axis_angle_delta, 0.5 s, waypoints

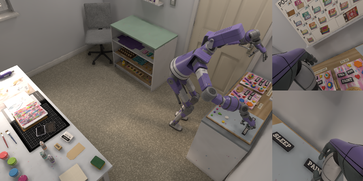R 618 -340 58, 0 0 -100, 100 -9 0, 20, tips 17 23 107, 17 71 108, 7 44 74, -10 40 66. L 476 162 399, 0 0 -100, -100 0 0, 96, tips 15 12 123, 21 -106 124, 4 -106 125, -13 -107 122. Base. Camera 321 -1618 1440, -37 59 -72, 84 54 1

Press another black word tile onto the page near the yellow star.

right position: 1.0 -1.7 -2.3; rotation: -0.08 -0.03 -1.00 5.9; gripper: 2.0; thumb: 0.0 0.0 0.0; index: 0.0 0.0 0.0; middle: 0.0 0.0 -0.1; ring: 0.0 0.0 0.0
left position: 0.0 0.0 0.0
base: 0.0 0.0 0.0
